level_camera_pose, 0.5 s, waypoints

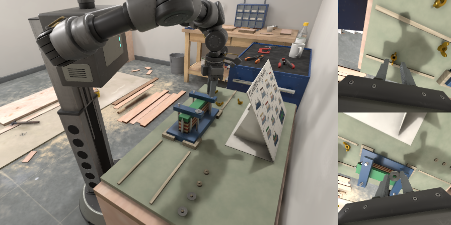R 166 372 731, 0 100 0, 7 0 -100, 29. L 276 521 1121, 0 100 0, -42 1 -91, 32. Base. Camera 600, -1 54 84, 100 2 0
R542593433500600500507500400029 L569630530500600500458501409032 B500500500

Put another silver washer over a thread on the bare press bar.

R545602455500600500530500405001
